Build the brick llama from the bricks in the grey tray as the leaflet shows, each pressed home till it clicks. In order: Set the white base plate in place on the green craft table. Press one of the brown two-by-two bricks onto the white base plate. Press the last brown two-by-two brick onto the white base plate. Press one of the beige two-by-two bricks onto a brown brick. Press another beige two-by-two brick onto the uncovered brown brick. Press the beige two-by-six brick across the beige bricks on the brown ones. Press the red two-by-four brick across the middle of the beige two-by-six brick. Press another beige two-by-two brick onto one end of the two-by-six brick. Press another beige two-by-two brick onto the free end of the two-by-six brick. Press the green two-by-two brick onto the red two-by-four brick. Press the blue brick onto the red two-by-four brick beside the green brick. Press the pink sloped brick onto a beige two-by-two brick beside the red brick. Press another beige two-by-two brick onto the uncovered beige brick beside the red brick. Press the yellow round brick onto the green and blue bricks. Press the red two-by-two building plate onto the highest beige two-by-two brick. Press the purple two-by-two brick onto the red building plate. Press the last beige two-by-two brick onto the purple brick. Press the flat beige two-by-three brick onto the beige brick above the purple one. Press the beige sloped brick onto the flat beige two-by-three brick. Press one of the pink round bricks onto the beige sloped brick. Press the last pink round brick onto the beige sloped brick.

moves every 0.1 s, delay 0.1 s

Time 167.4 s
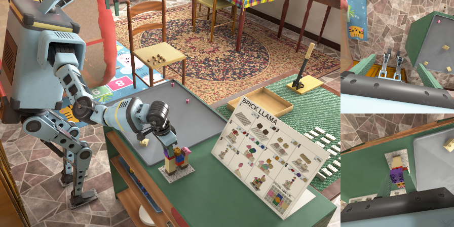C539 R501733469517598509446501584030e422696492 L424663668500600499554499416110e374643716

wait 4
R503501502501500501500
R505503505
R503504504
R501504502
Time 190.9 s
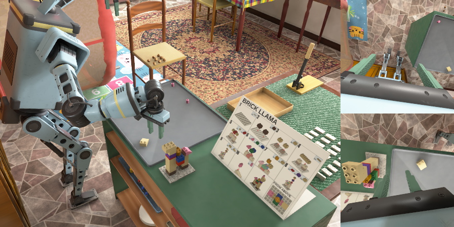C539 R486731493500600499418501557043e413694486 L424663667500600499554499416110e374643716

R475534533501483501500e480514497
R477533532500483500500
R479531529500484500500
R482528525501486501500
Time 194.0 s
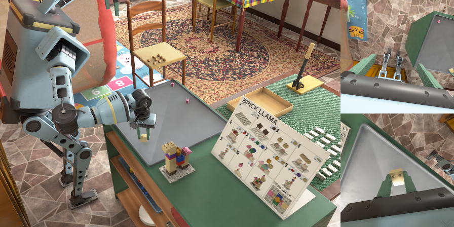C539 R473752512500600500400500507030e401700484 L424663668500600499554499416110e374643716

R507485490500481500500
R508486490500481500500
R508487490499482500500
R508487489499482500500
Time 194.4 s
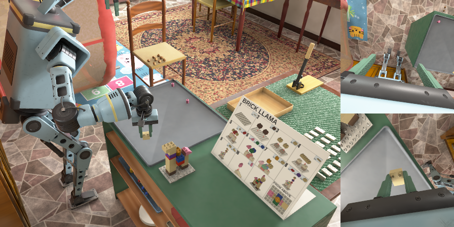C539 R475746509500600500402500482030e403698484 L424663668500600499554499416110e374643716

R508487489500481500500
R508487489500481501500
R508487488500482500500
R509487488500482500500
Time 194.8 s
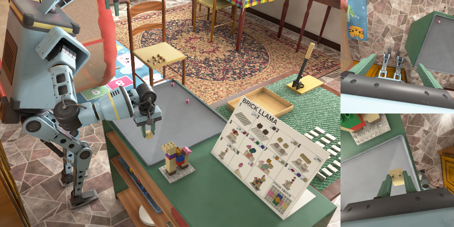C539 R479741504499600499411499455030e405695484 L424663668500600499554499416110e374643716

R509488489500481500500
R508488489500481500500
R508487488499482500500
R509487488499482500500e507489500
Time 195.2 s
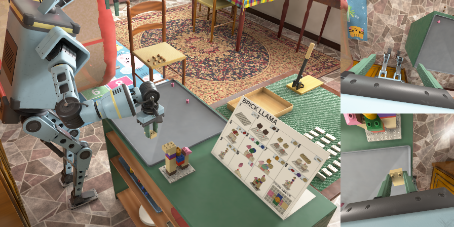C539 R483734498500600500429500429030e409692484 L424663668500600499554499416110e374643716

R508488489500481500500
R508488489500481500500
R509487489500481500500
R509487489500481500500
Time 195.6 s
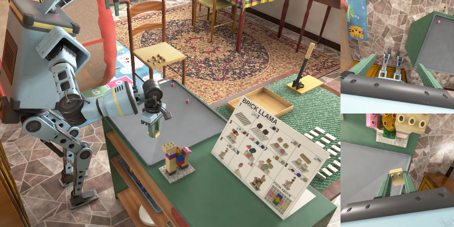C539 R486729493500600500449500414030e411689485 L424663668500600499554499416110e374643716

R508487488500482500500
R508488488499482500500
R509488488499481500500
R510489488500481500500
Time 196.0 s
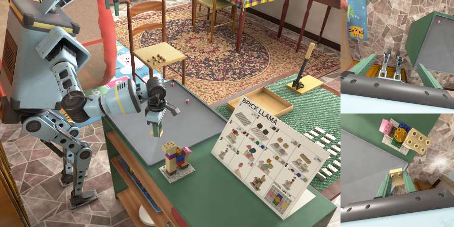C539 R490723487500600499479499402030e416685486 L424663668500600499554499416110e374643716

R510489488500481500500
R509491487499482500500
R510492486499482500500
R510493486500481500500
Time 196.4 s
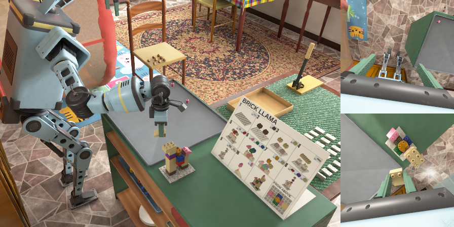C539 R494719483500600499503499400030e419682487 L424663668500600499554499416110e374643716

R511495486500481500500
R511496485500481499500
R512498485500481499500
R511500486499482500500
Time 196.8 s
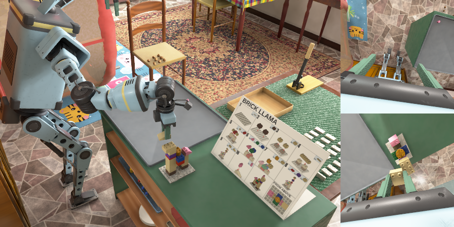C539 R499716475500600500535500406030e426677490 L424663668500600499554499416110e374643716

R509504489499485500500
R507508492500489500500
R504506495
hold
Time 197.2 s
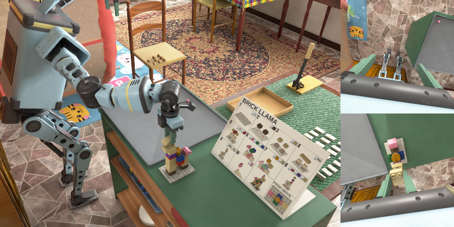C539 R503718471500600500552500415030e429674493 L424663668500600499554499416110e374643716

hold
hold
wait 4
R499503500500499500500
R499506500
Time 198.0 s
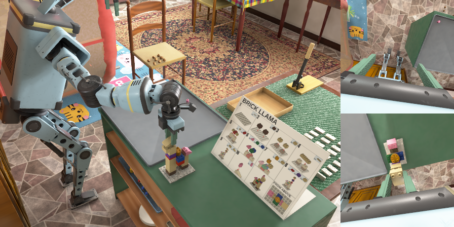C539 R503718470500600499553499415030e430674493 L424663668500600499554499416110e374643716

R500506499
R500504500
R500503500
R500505500
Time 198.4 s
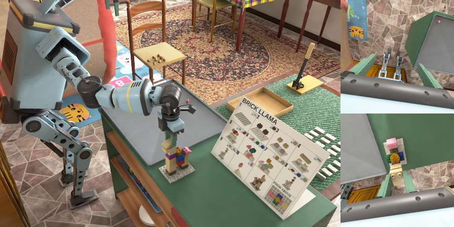C539 R503721470500600499554500416030e429675492 L424663667500600499554499416110e374643716

R500510500
R500516499
R500515499
R500515499
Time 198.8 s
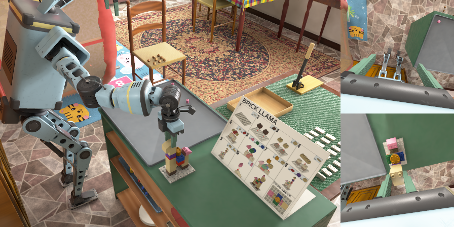C539 R503722470500600499554499416030e429675493 L423663668501600499554499416110e374643716

hold
hold
R500508498
R500502498501500500513
R500500499
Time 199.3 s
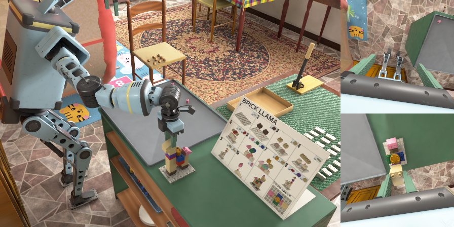C539 R503722470500600499554499416030e429675493 L423663668500600499554499416110e374643716

hold
hold
R500497501
R501490500
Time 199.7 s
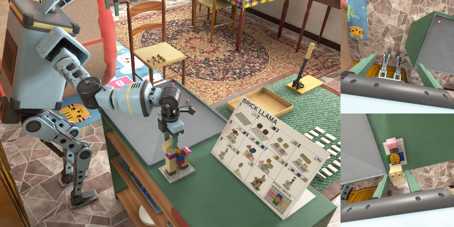C539 R502722470500600499554499416043e429675492 L424663668500600499554499416110e374643716

R501482503500501500485
R503481517500506500500
R505486532500511500500
R507497543500514500500
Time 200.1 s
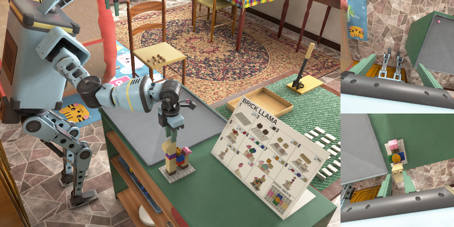C539 R504715475501600499548499413028e429674493 L424663667500600500554499416110e374643716

R508507548500515501500
R508513549500515501500
R508515549501516500500
R508516549501516500500
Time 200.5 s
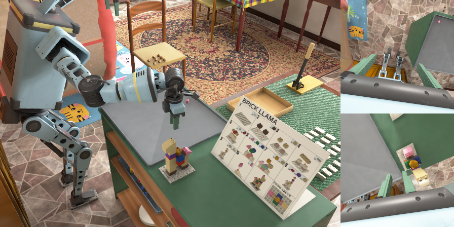C539 R507717493500600498530498405028e431674493 L424663668500600500554499416110e374643716

R509516549501515500500
R509516550501515500500
R508516549501516500500e516493514
R508516549500516500500e518495517 Le501502501
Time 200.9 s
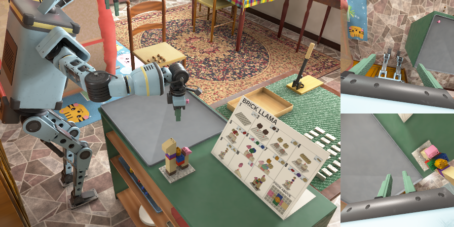C539 R511725517500600499504499400028e438670499 L424663668500600500554499416110e374643716

R508516548500515500500
R509516549501515500500
R509517549501516500500
R508516549500516499500
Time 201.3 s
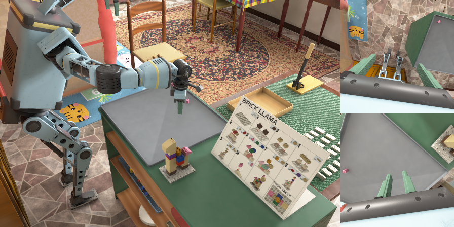C539 R515732539500600499480499402028e447667510 L424663667500600500554499416110e374644716

R508515548500515499500
R508515548501515500500
R508516548501516500500
R508517549500516500500
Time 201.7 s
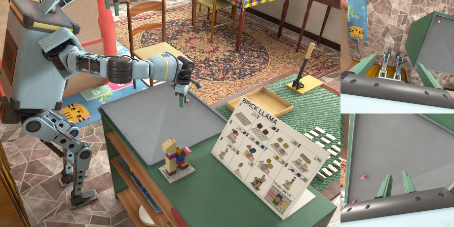C539 R519739560500600499458499409028e456665524 L424663667500600500554499416110e374644716

R508516549500515500500
R508516548500515500500
R508516547500515500500
R507516543500514500500
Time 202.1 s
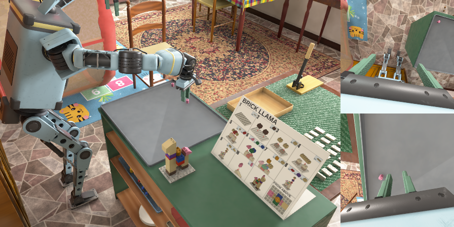C539 R523746581500600499438499422028e463668544 L424663668500600500554499416110e374644716

R506516537500512500500
R504515525500509499500
R503514514500505499500
R501508505
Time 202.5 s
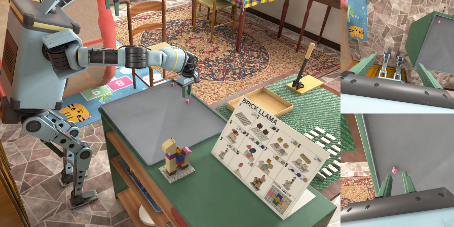C539 R526752595500600498426499432028e465672555 L424663668500600499554499416110e374644716

R500503502
R500500500501500500500
hold
R501500499
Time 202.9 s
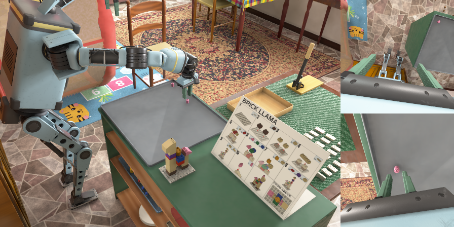C539 R526754596500600499425500434028e465674557 L424663668500600499554499416110e374644716

R502503497
R503507496500500499500
R503510497
R501511499
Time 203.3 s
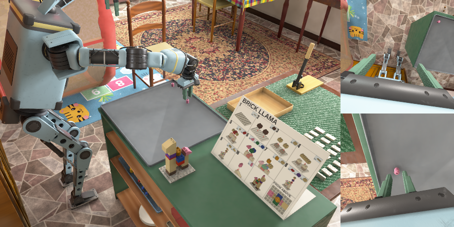C539 R527756595501600499425500434028e465675557 L424663668500600499554499416110e374644716

R500512500
R500510500
R500507500
R500504500
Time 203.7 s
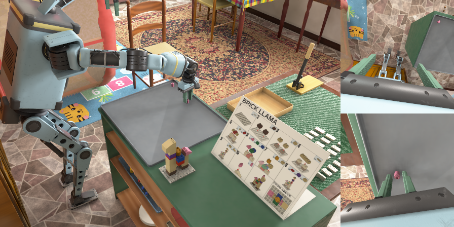C539 R527761595501600499425500434028e465677558 L424663668500600499554499416110e374644716

hold
hold
R500500500500500500472
hold
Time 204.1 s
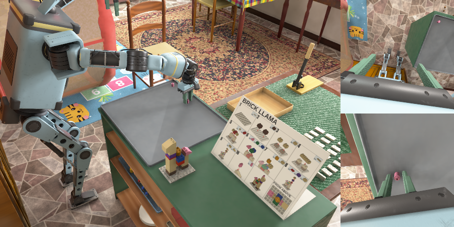C539 R527762595501600499425500434028e465678558 L424663668500600499554499416110e374644716

hold
hold
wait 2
R500489500
R500478497500501500500
